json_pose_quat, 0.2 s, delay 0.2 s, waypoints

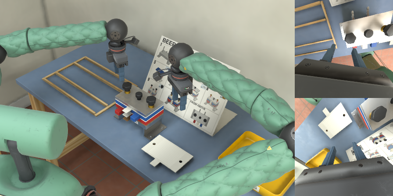R 620 -277 228, 0 0 -100, 75 66 0, 52. L 730 8 221, 0 0 -100, -77 -64 0, 52. Camera -460 -528 1145, 73 26 -63, 32 -95 -1
{"right": {"position": [0.620, -0.277, 0.228], "rotation": [0.001, 0.413, 0.911, -0.001], "gripper": 0.052}, "left": {"position": [0.730, 0.008, 0.221], "rotation": [0.001, -0.906, 0.424, 0.001], "gripper": 0.052}}

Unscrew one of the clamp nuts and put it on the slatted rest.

{"right": {"position": [0.615, -0.272, 0.227], "rotation": [-0.001, 0.427, 0.904, 0.001]}, "left": {"position": [0.729, -0.021, 0.225], "rotation": [0.002, -0.880, 0.475, 0.002]}}
